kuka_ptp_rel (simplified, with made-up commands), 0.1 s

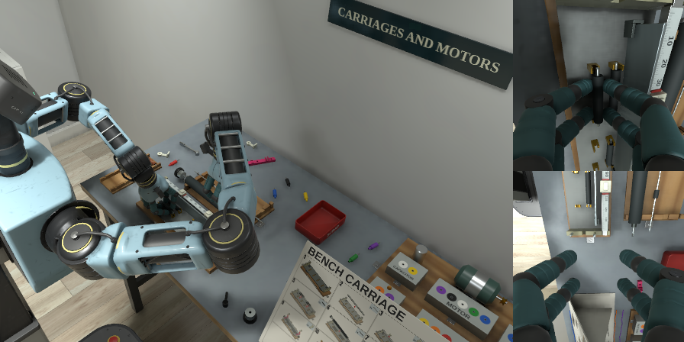R joints 108 54 -95 109 -77 96 -124, 443 -209 241, 0 0 -100, 100 -1 0, 44, tips 18 -30 131, 19 30 131, -19 30 131, -19 -30 131. L joints 81 26 -100 120 -122 82 97, 395 21 66, 31 -4 -95, 95 -1 31, 8, tips 19 11 131, 19 -13 131, -19 -12 131, -19 12 131. Torso joints 703. Base. Camera -88 -815 1039, 54 52 -66, 70 -71 3

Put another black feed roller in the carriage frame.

R: GRIP(45.0)
L: PTP_REL {A1 -0.12, A2 0.01, A3 -0.11, A4 -0.03, A5 -0.17, A6 -0.09, A7 0.03}
L: GRIP(0.0)
L: SET_thumb({thumb_x 0.0, thumb_y 1.0, thumb_z 0.2})
L: SET_middle({middle_x 0.0, middle_y 0.7, middle_z -1.4})
